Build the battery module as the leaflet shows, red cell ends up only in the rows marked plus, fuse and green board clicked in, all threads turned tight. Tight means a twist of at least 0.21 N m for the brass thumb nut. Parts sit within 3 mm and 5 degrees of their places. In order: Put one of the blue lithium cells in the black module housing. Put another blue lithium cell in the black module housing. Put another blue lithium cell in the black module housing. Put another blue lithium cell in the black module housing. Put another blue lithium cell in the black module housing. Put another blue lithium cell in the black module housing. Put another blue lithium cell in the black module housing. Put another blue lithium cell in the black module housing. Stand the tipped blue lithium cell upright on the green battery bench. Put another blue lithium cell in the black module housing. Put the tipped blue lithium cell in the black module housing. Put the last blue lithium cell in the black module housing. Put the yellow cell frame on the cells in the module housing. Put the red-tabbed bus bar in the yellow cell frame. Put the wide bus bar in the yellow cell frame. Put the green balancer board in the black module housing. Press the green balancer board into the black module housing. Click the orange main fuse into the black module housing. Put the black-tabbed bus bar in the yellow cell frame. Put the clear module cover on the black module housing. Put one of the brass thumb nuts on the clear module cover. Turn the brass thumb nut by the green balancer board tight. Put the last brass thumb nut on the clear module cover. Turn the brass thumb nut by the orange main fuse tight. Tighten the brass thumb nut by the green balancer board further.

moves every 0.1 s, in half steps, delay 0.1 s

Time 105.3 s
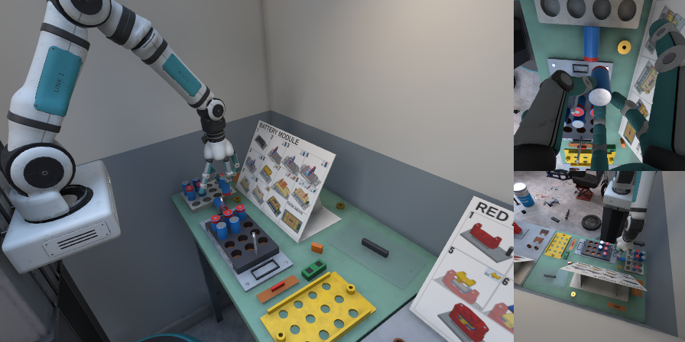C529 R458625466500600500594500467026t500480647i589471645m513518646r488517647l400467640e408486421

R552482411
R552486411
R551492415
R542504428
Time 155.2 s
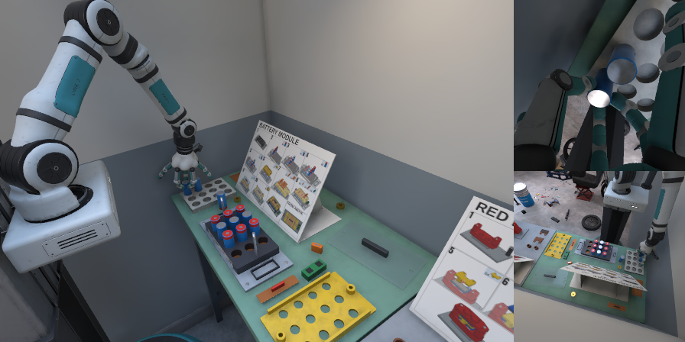C529 R412644497479597507517511402027t500480646i601467638m513518646r487518646l397467637e401497443

R507456487500502500500i493502504l506502504
R515452473500506500500i493502504l507502504
R533454451500514500500i494502503r510487492l507502504
R548458429498520500500i495502503l506502503
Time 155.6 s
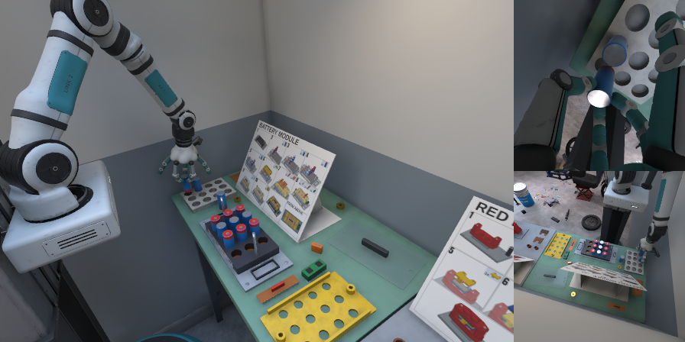C529 R414635493479598508514511402027t500480646i594469643m513518646r487517646l405469642e399491437

R555466415498524498500l505502503
R558472409498526498500
R560478408498526498500
R560480408498526498500
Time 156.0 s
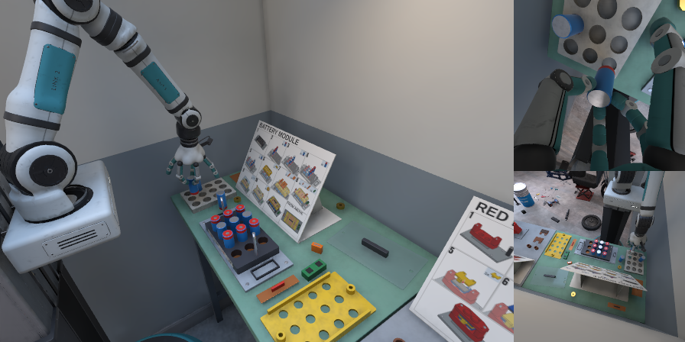C529 R427628475482598511496511401027t500480646i590471645m513518646r487517646l410471645e400484423

R560482406496526498500
R560484406496526498500
R560486406498526500500
R562484406498526500500
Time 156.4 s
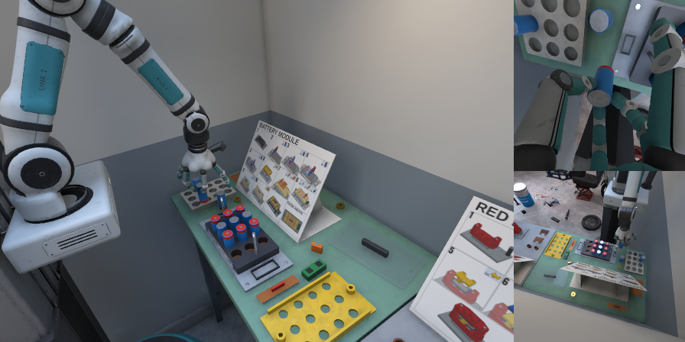C529 R439625455485598513476510403027t500480646i590471645m513518646r487517646l411471646e402480412

R562486406498526498500
R562486406498528498500
R562488406498528498500
R562488408498526500500m489488492r510487491
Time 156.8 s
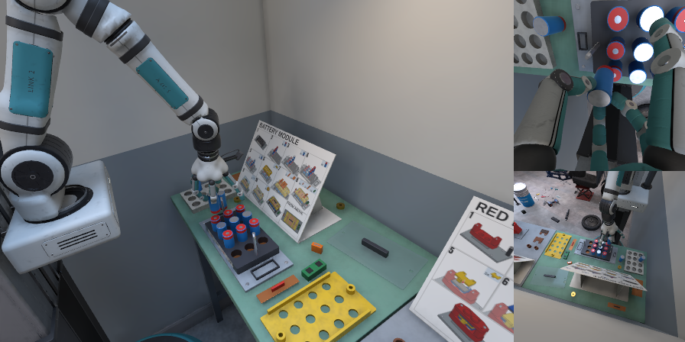C529 R454622433489598516455510411027t500480646i590471645m513518646r487517646l411471646e405479400

R564492408500526500500
R564500410500528500500
R560510422500528500500
R553522437500526500500
